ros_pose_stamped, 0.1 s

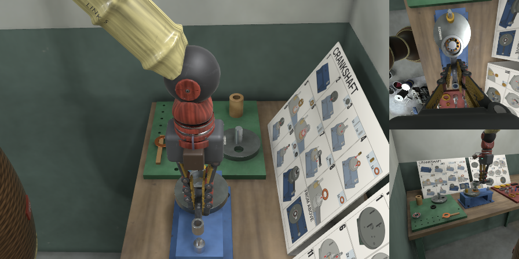R 554 -235 155, 0 1 -100, 93 -37 0, 14. Camera 418 -713 743, 21 74 -64, 95 -31 -4
pose: {position: {x: 0.5537, y: -0.2354, z: 0.1548}, orientation: {x: -0.829, y: -0.559, z: -0.004, w: 0.001}}
gripper: {position: 0.0142}

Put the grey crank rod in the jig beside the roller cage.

pose: {position: {x: 0.5542, y: -0.2351, z: 0.1500}, orientation: {x: -0.829, y: -0.560, z: -0.004, w: 0.001}}
gripper: {position: 0.0070}
